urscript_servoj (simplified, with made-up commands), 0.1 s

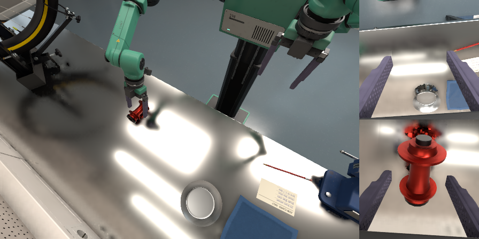R joints 99 47 -121 70 -81 54 -159, 572 -250 964, 29 0 -96, 0 100 0, 80. L joints 145 54 -120 105 -57 98 -135, 356 164 1221, 0 0 -100, 0 100 0, 80. Torso joints 843. Camera 761 132 1574, -37 -29 -88, -57 82 -3
right: servoj([1.7348, 0.8200, -2.1110, 1.2192, -1.4173, 0.9423, -2.7665])
right: rq_move(0)
left: servoj([2.5299, 0.9370, -2.1021, 1.8261, -0.9946, 1.7161, -2.3566])
left: rq_move(0)
set_torso([0.843])

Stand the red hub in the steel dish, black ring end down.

right: servoj([1.6950, 0.7966, -2.1069, 1.1781, -1.4132, 0.9120, -2.7792])
left: servoj([2.5314, 0.9390, -2.1017, 1.8290, -0.9941, 1.7169, -2.3551])
